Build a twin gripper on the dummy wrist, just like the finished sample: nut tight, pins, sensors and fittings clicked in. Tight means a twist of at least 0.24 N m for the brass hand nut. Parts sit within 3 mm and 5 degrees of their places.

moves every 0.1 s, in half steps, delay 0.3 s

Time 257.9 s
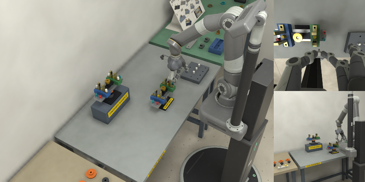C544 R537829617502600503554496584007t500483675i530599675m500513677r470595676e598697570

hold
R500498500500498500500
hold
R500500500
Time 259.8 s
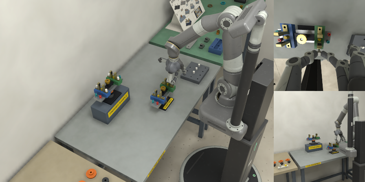C544 R535831617502600502553497584007t500483675i530599675m500513677r470595676e596698573

R500506500
R500506500
R500508500
R500508500
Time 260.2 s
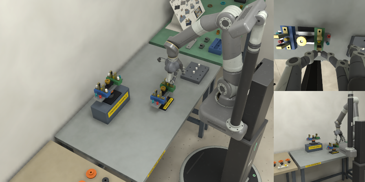C544 R534832617502600502554497584007t500483675i530599675m500513677r470595676e595698575

R500508500
R500508500
R502506501
hold
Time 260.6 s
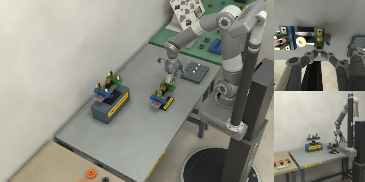C544 R534833618502600502553497584007t500483675i530599675m500514677r470595676e595698576

hold
R500500500t500522490m500465481
R500504500t500525487m500460476
R500508500t500526487m500460475
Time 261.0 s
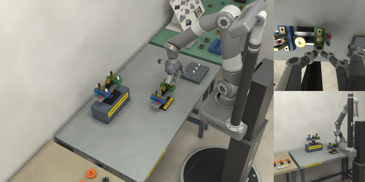C544 R534834618502600502553497584007t500483675i530599675m500514677r470595676e594698576

R500510500e501502513
R500510500
R500512500m500459475
R500512500
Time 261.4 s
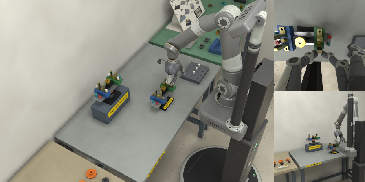C544 R534835618502600502553497584007t500484674i530599675m500514677r470595676e594699578

R500512500
R500512500
R500516500
R501518498
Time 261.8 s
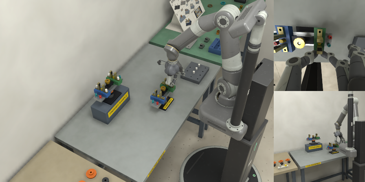C544 R534837618501600502554497584007t500484674i530599675m500514677r470595676e594699579

R503518499
R502516501
R502516501
hold
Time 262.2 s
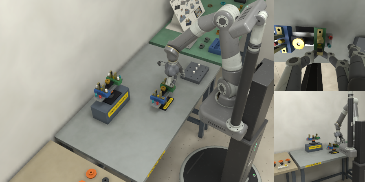C544 R534839617502600502554497584007t500484674i530599675m500514677r470595676e593699580

hold
R502508501t500523489m500463479
R502502501t500511496m500482493
R502502501t500499500m500499500
Rt500499500m500501500
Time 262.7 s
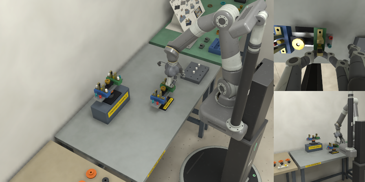C544 R534839617501600503554497584007t500484674i530599675m500513677r470595676e593699580

Rt500498500m500503500
R500502500t500498500m500503500
Rt500498499
R500500500
